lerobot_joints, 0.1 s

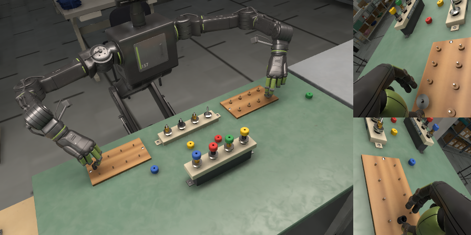R joints 61 86 -47 92 109 -73 -34, 435 -454 59, -1 0 -100, 78 62 -1, 25, tips 15 27 124, 24 67 126, 6 67 125, -10 40 66, -22 39 60. L joints 93 60 -83 83 109 -66 -31, 546 297 58, 1 -2 -100, -62 78 -2, 41, tips 15 -19 124, 23 -75 125, 7 -74 125, -10 -40 66, -21 -40 59. Torso joints 276. Base. Camera 1113 -468 743, -65 35 -67, 55 83 -10
{"right_j1.pos": 60.7, "right_j2.pos": 86.3, "right_j3.pos": -47.4, "right_j4.pos": 92.2, "right_j5.pos": 108.8, "right_j6.pos": -72.7, "right_j7.pos": -34.1, "right_grip.pos": 26, "right_thumb_x.pos": 14.6, "right_thumb_y.pos": 26.8, "right_thumb_z.pos": 124.1, "right_index_x.pos": 24.1, "right_index_y.pos": 66.9, "right_index_z.pos": 125.5, "right_middle_x.pos": 6.0, "right_middle_y.pos": 67.1, "right_middle_z.pos": 124.9, "right_ring_x.pos": -10.3, "right_ring_y.pos": 40.5, "right_ring_z.pos": 65.9, "right_little_x.pos": -21.6, "right_little_y.pos": 39.1, "right_little_z.pos": 59.8, "left_j1.pos": 92.7, "left_j2.pos": 60.1, "left_j3.pos": -83.1, "left_j4.pos": 82.6, "left_j5.pos": 109.3, "left_j6.pos": -66.1, "left_j7.pos": -31.5, "left_grip.pos": 42, "left_thumb_x.pos": 15.1, "left_thumb_y.pos": -18.9, "left_thumb_z.pos": 124.5, "left_index_x.pos": 23.4, "left_index_y.pos": -74.8, "left_index_z.pos": 125.5, "left_middle_x.pos": 6.5, "left_middle_y.pos": -74.1, "left_middle_z.pos": 125.0, "left_ring_x.pos": -9.7, "left_ring_y.pos": -40.1, "left_ring_z.pos": 65.6, "left_little_x.pos": -21.1, "left_little_y.pos": -39.6, "left_little_z.pos": 59.1, "t1.pos": 275.7, "forward.pos": 0.0, "left.pos": 0.0, "turn_left.pos": 0.0}

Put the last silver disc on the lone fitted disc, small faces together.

{"right_j1.pos": 60.6, "right_j2.pos": 86.3, "right_j3.pos": -47.4, "right_j4.pos": 92.2, "right_j5.pos": 108.8, "right_j6.pos": -72.7, "right_j7.pos": -34.1, "right_grip.pos": 27, "right_thumb_x.pos": 14.7, "right_thumb_y.pos": 27.1, "right_thumb_z.pos": 124.2, "right_index_x.pos": 24.1, "right_index_y.pos": 67.1, "right_index_z.pos": 125.5, "right_middle_x.pos": 6.0, "right_middle_y.pos": 67.1, "right_middle_z.pos": 125.0, "right_ring_x.pos": -10.3, "right_ring_y.pos": 40.4, "right_ring_z.pos": 65.2, "right_little_x.pos": -20.8, "right_little_y.pos": 39.2, "right_little_z.pos": 59.2, "left_j1.pos": 91.9, "left_j2.pos": 60.3, "left_j3.pos": -83.2, "left_j4.pos": 83.0, "left_j5.pos": 109.0, "left_j6.pos": -65.3, "left_j7.pos": -31.6, "left_grip.pos": 42, "left_thumb_x.pos": 15.0, "left_thumb_y.pos": -18.2, "left_thumb_z.pos": 124.4, "left_index_x.pos": 23.4, "left_index_y.pos": -74.8, "left_index_z.pos": 125.5, "left_middle_x.pos": 6.6, "left_middle_y.pos": -73.9, "left_middle_z.pos": 124.9, "left_ring_x.pos": -9.8, "left_ring_y.pos": -40.2, "left_ring_z.pos": 65.1, "left_little_x.pos": -20.8, "left_little_y.pos": -39.6, "left_little_z.pos": 59.1, "t1.pos": 275.7, "forward.pos": 0.0, "left.pos": 0.0, "turn_left.pos": 0.0}
